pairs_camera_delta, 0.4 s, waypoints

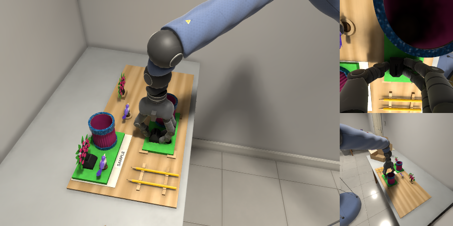R -52 74 843, -7 69 72, 98 16 -6, 32, tips 0 -28 177, 15 27 178, -15 27 178. Base. Camera 1469, 7 -68 -72

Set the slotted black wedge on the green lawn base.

position x=+1 y=-13 z=-14 grip=+16 thumb thumb_x=+0 thumb_y=-9 thumb_z=+0 index index_x=+0 index_y=+9 index_z=+0 middle middle_x=+0 middle_y=+9 middle_z=+0 | base forward=+0 left=+0 turn_left=+0.0
